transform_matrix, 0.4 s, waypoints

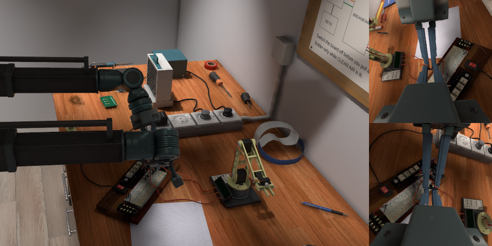R 903 -147 844, 18 62 -77, 97 1 23, 7. L 899 -130 859, 17 -69 -71, -97 0 -24, 13. Camera 584 -1073 1619, 32 78 -54, 94 -32 9
right matrix: -0.151 0.973 0.177 0.903 0.785 0.009 0.619 -0.147 0.600 0.233 -0.765 0.844; gripper: 0.007
left matrix: -0.164 -0.971 0.173 0.899 -0.726 0.000 -0.687 -0.130 0.667 -0.239 -0.705 0.859; gripper: 0.013

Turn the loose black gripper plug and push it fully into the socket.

right matrix: -0.151 0.972 0.179 0.903 0.777 0.005 0.630 -0.148 0.611 0.234 -0.756 0.846; gripper: 0.004
left matrix: -0.295 -0.944 0.146 0.898 -0.700 0.109 -0.706 -0.130 0.651 -0.310 -0.693 0.861
